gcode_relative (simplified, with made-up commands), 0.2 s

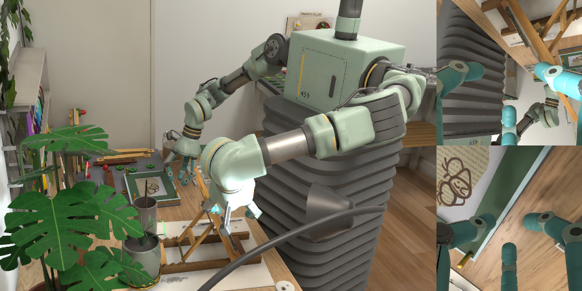R 374 -296 43, 27 0 -96, -92 30 -26, 34, tips 0 -25 146, 22 13 147, -22 12 146. L 506 156 235, -49 -45 -75, 87 -35 -36, 61, tips 0 39 147, 33 -19 146, -33 -19 146. Base. Camera 1058 807 763, -55 -72 -42, -81 58 6

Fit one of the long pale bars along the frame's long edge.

T1 G91 G1 X0.1 Y-0.2 Z-5.4 A0.0 B0.0 C0.0 S34.0
T2 G91 G1 X0.0 Y0.0 Z0.0 A0.0 B0.0 C0.0 S61.2
